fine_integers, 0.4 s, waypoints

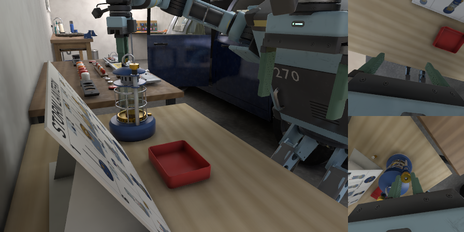R 571 -311 239, 0 0 -100, -60 -80 0, 25. L 476 242 238, 0 0 -100, 0 -100 0, 110. Base. Camera 810 469 349, -44 -82 -36, -88 48 0
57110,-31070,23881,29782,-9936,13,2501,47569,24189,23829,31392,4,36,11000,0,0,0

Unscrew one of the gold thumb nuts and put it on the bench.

57167,-31000,23790,31137,4198,-62,0,47603,24157,23820,31394,1,28,11000,2,-1,0
